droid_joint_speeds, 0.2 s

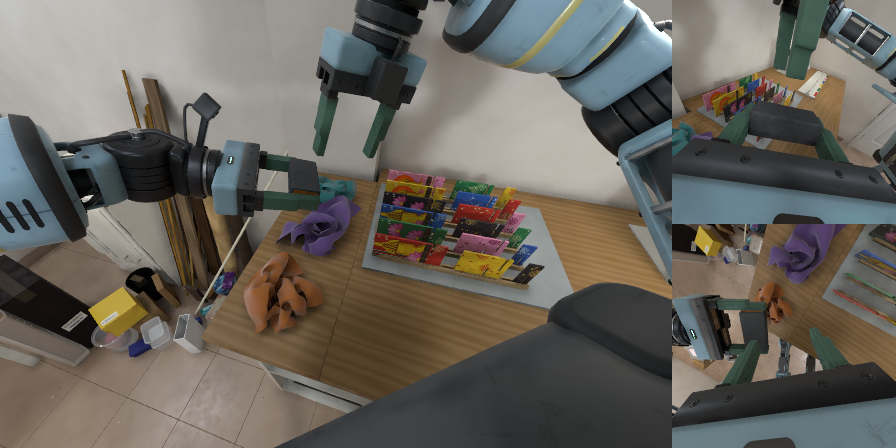R joints 129 40 -72 100 110 -98 63, 482 -150 326, 2 27 -96, 4 -96 -27, 70. L joints 131 24 -111 93 9 36 -96, 484 -91 276, -20 -95 -24, -98 21 1, 74. Torso joints 403. Base. Camera 190 -28 507, 64 -23 -73, -34 -94 0

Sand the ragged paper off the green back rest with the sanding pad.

[0.22, -0.17, 0.09, -0.19, 0.15, 0.00, 0.79, 0.36, 0.00, 0.00, 0.00, 0.00, 0.00, 0.00, 0.00, 0.42, 0.000, 0.000, 0.000, 0.00]
